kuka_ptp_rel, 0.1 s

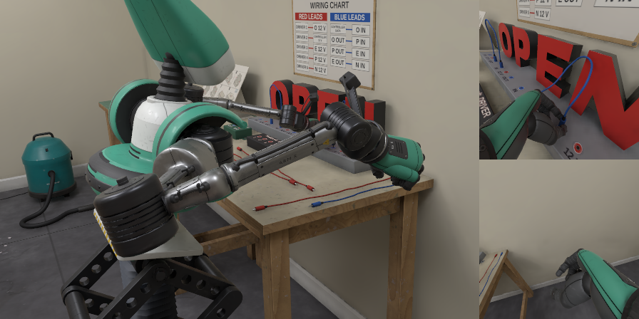R joints 102 137 -71 131 122 -53 36, 348 -418 252, 33 61 -72, 87 -49 -1, 11, tips 15 28 124, 15 66 125, 6 44 74, -10 40 66, -22 39 59. L joints 98 53 -100 82 30 -46 138, 747 318 73, 65 -35 -68, -50 -87 -3, 2, tips 14 -34 124, 17 -57 126, 7 -45 65, -10 -43 57, -22 -42 52. Torso joints 177. Base. Camera -262 -1087 578, 40 86 -31, 90 -44 -6

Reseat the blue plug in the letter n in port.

R: GRIP(11.7)
L: PTP_REL {A1 -0.12, A2 0.02, A3 0.00, A4 0.02, A5 -0.14, A6 0.04, A7 0.12}
L: GRIP(0.0)
